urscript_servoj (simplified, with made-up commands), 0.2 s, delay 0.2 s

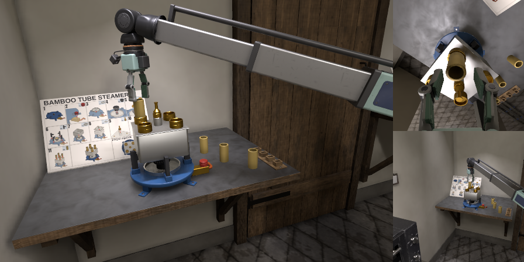R joints 36 107 264 264 0 -107 11, 813 -556 293, 0 0 -100, -74 -68 0, 52. Torso joints 537. Base. Camera 891 293 430, -29 -90 -31, -95 32 -5
servoj([0.6298, 1.8727, 0.264, 0.264, -0.0004, -1.8687, 0.1971])
rq_move(117)
set_torso([0.537])
set_base([0.000, 0.000, 0.0000])

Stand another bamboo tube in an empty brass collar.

servoj([0.7165, 1.8917, 0.243, 0.243, 0.0000, -1.8879, 0.1103])
